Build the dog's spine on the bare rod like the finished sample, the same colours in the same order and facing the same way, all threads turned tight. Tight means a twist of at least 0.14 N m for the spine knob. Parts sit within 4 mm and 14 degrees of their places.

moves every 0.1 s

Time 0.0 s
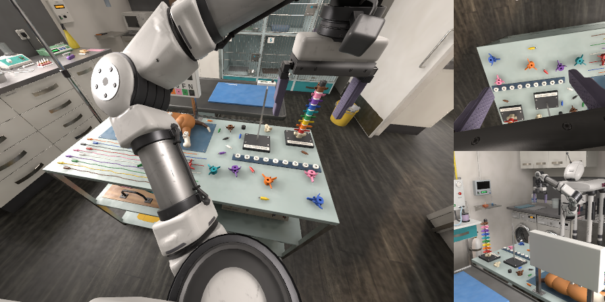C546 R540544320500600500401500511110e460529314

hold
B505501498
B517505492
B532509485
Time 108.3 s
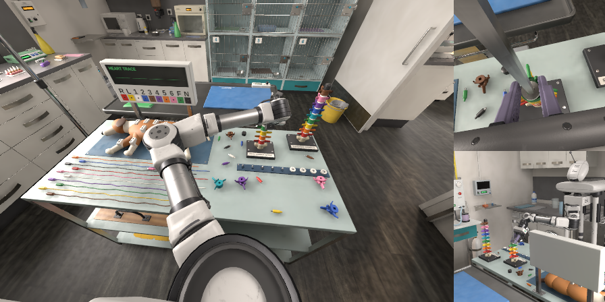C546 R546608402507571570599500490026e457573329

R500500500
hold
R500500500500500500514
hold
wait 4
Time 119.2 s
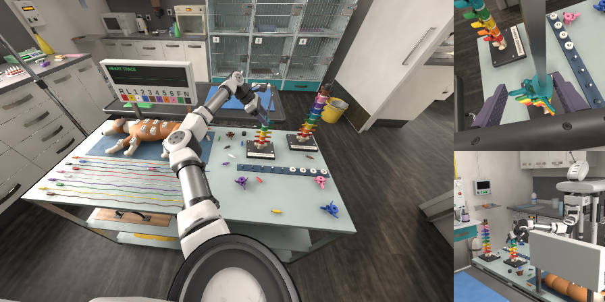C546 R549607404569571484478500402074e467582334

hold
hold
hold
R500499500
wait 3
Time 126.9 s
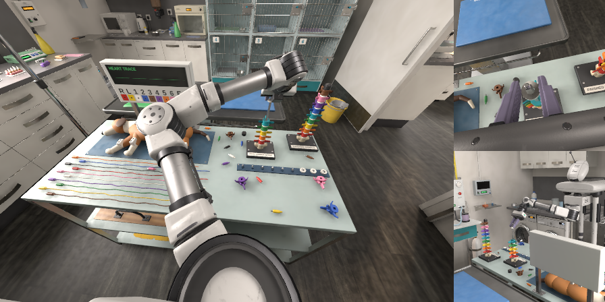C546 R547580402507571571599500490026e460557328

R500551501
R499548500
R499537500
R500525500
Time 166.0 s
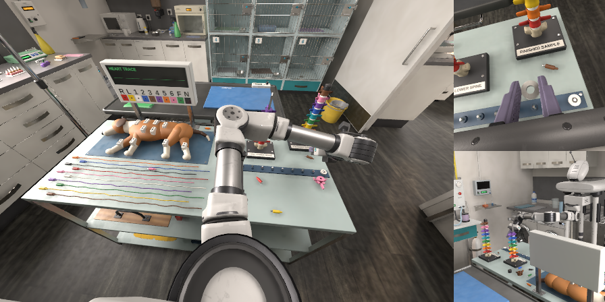C546 R594615367507570571599500490026e502566340

R470455518e464475494
R469457519e465478492
R469456519
R468456519
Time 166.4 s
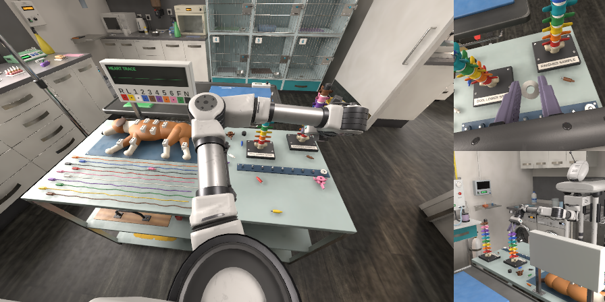C546 R581596375507571570599500489026e487555336

R468456519
R468457519
R469457519500500500500
R468458520
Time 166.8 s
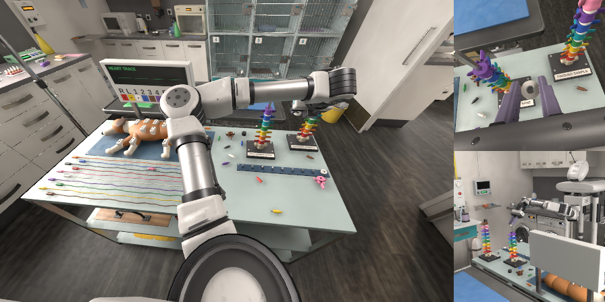C546 R567578383507571570599500490026e475549331

R467460522
R465464525
R465475529
R467486532
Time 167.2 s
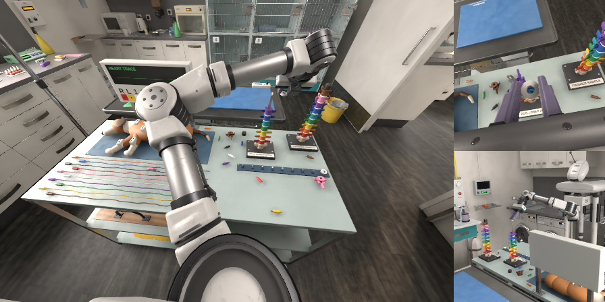C546 R553565394507571570599500490026e465545327

R474497529
R481503522
R491503511
R497501504
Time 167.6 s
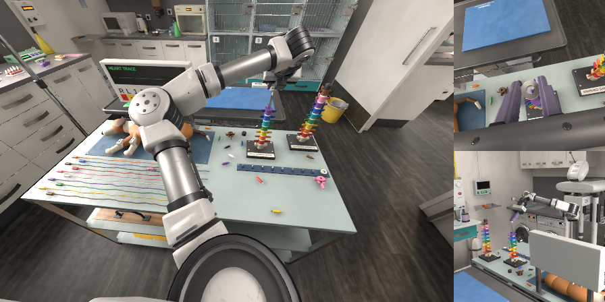C546 R546565402507571571599500490026e461548325

hold
hold
R501502499
R501504498
R501507499
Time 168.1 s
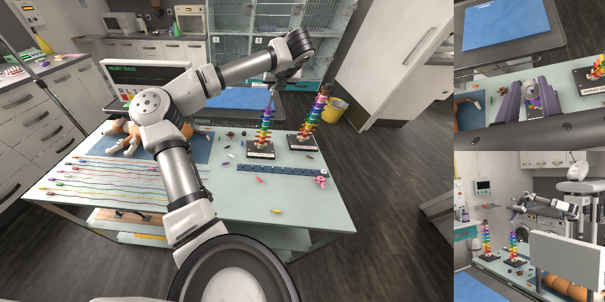C546 R546566402507570571599500490026e461548326

R500510500
R500516500
R500521500
R500528500
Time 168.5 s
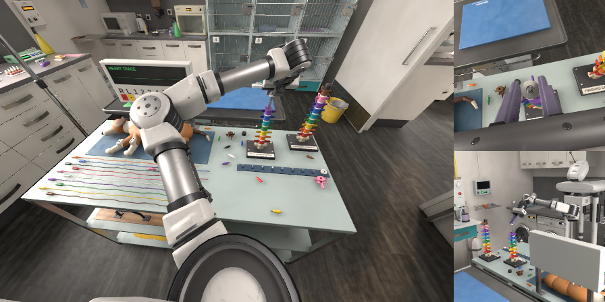C546 R547572401507570571599500490026e460551326

R500532500
R500529500
R500521500
R500513500
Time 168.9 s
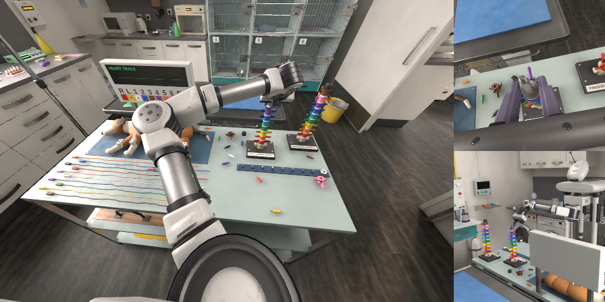C546 R547584401507570571599500490026e459556327

R500508500
hold
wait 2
R500500500500500500514
hold
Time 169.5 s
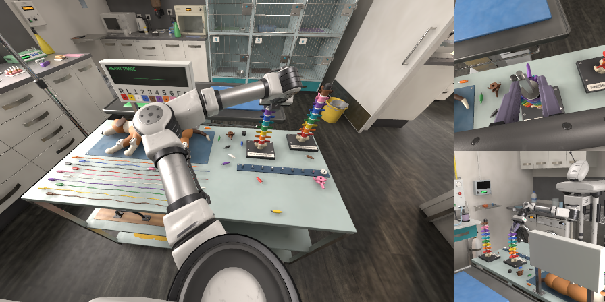C546 R547586401507570571599500490026e458557327

hold
hold
hold
hold
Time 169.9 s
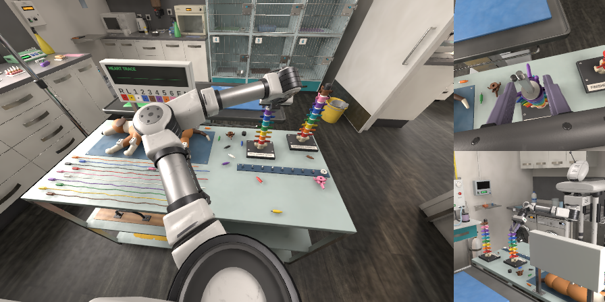C546 R547586401507570571599500490040e458557327

hold
hold
R500493493
R500486485500501500500
R502484478499505500500
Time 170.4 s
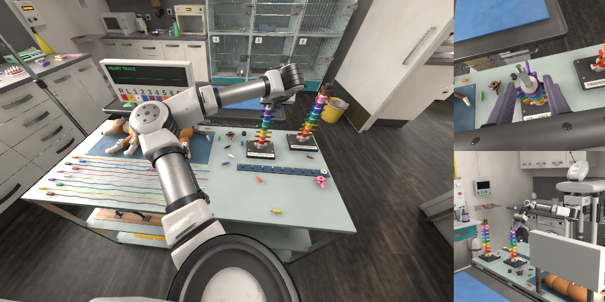C546 R547582397508570570599500488040e457555326

R506489476499510500500
R513498476498517500500
R519506477497523500539
R523513478497527501500
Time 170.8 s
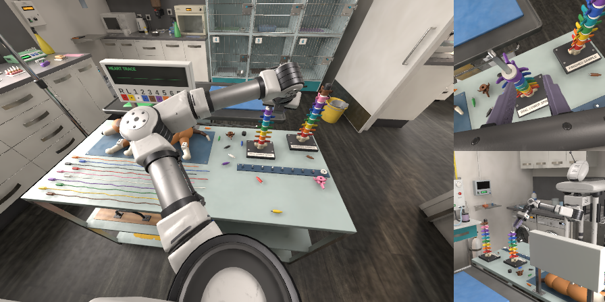C546 R553582387526573564593500462040e453557324

R525517480497529501500
R526521481497530502500
R526522483497530502500
R527523484497530502500
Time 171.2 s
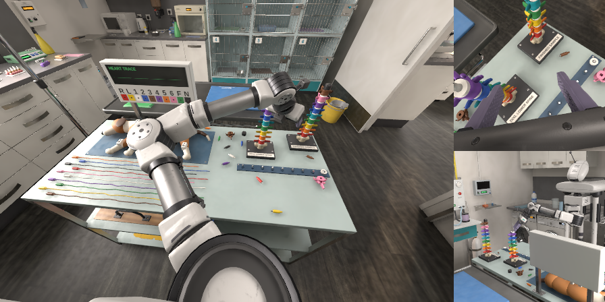C546 R563591379547576544568500427079e451567325

R526524484498530502500
R526525484498530502500
R526525485499530502500
R527526485499530503500
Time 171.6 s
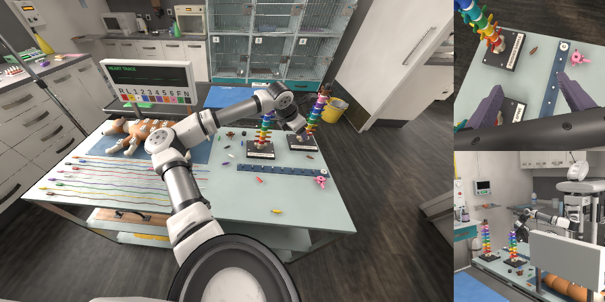C546 R574602373559579519531500405079e457577329

R526527485499530503500
R526527484499530502500
R525526484500530502500
R522522485501530501500
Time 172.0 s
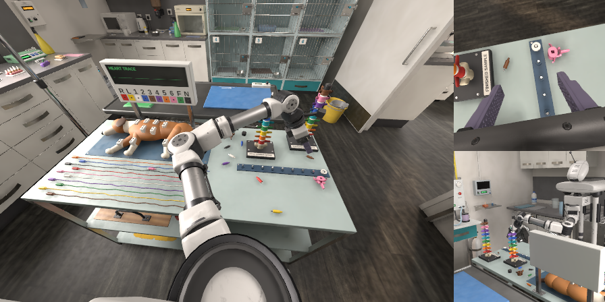C546 R585613366558581493488500401079e468585334

R518517488501530500500
R515514490500530500500
R515513492500530500500
R515513492500530500500
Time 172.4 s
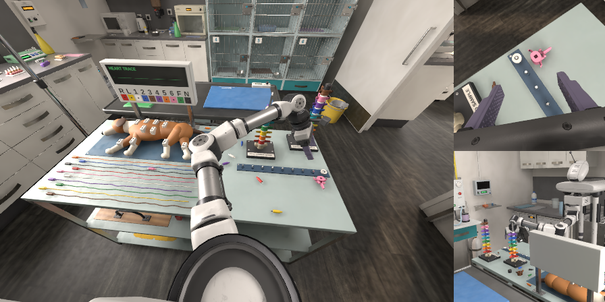C546 R592619362550581469447500415079e482589338

R515513492500530500500
R515514492501530500500
R515515492501530500500
R514515492500529500500
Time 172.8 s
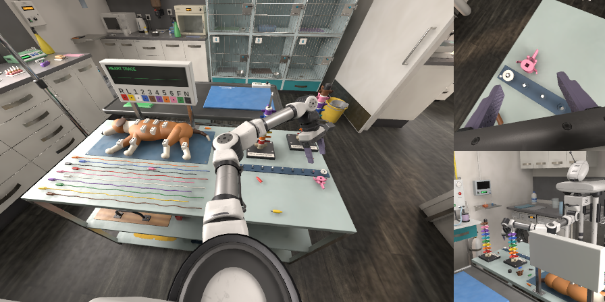C546 R598625358531581451416500446079e500590340

R514516492500529500500
R514518491501530500500
R515520490501530500500
R514523490501528500500
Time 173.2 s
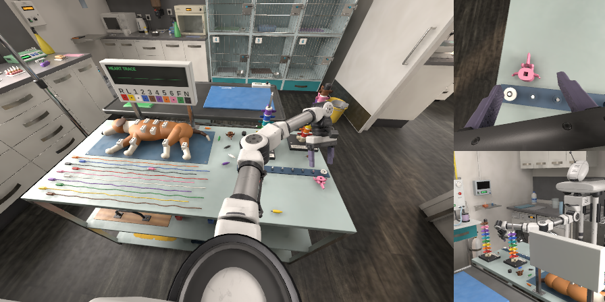C546 R604633354508581442401499486079e522589338

R512525489501526499500
R508526490501519499500
R505523491501511500500
R502514495
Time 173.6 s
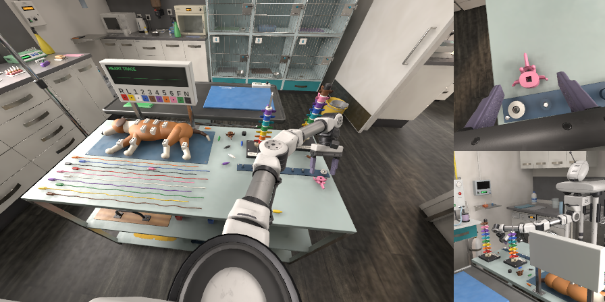C546 R607643350494582443401500510079e535591333

R501505498500501500500
hold
hold
R500507497500501500500
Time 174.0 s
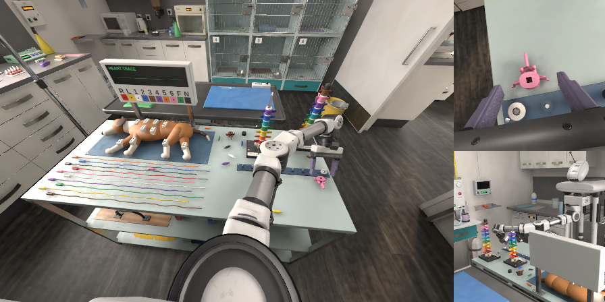C546 R607643350494582443401500510079e536591333

R500514494500502500500
R500516493500502500500
R500513495500501500460
R500508497500501500460
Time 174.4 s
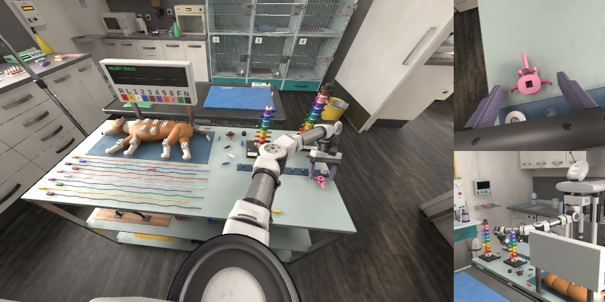C546 R607649348493582443401500513079e535594332

R500504499500500500460
hold
hold
hold
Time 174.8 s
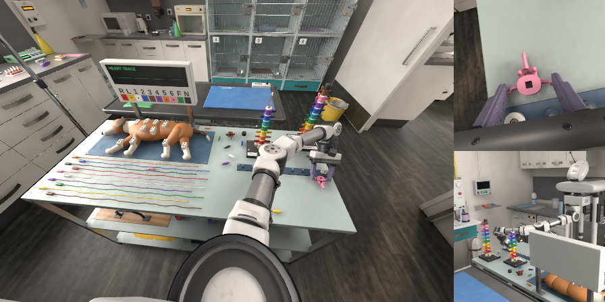C546 R607650347493582443401500513060e535595332

R500500500500500500460
R500500500500500500490
R500500500500500500490
R500500500500500500490
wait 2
R500490500
R499478501500499500500
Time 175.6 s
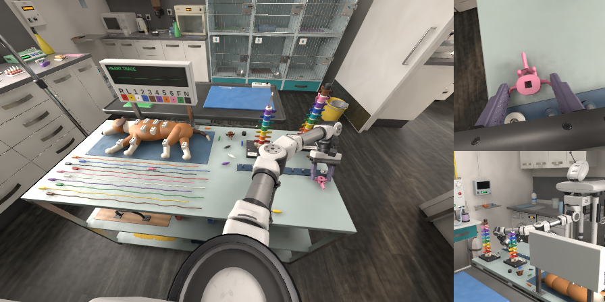C546 R607649347493582443401500513060e535594332

R497464504500494500500
R494456507500487500500
R491455511500479500500
R489458515500473500500
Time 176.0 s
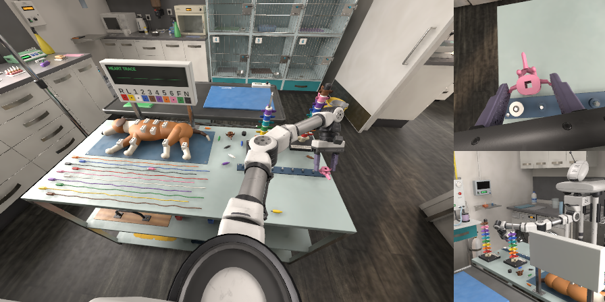C546 R605632350503582443400500495060e526588337

R488464517499471500500
R488469517499470500500
R488473517500470500500
R488475516500470500500
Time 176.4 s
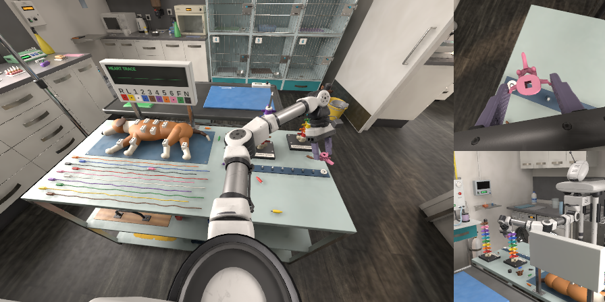C546 R600618357527582450412500453060e508585340

R487476516499470500500
R487477517499470500500
R488478517500470500500
R488478517500470500500
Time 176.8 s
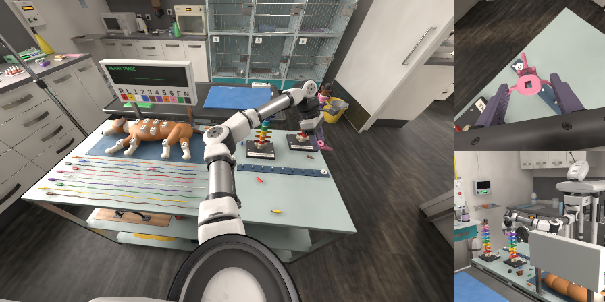C546 R595609364546582465440500420060e492582340

R487478518500470500500
R487477518500470500500
R488477517500470500500
R488478517500470500500
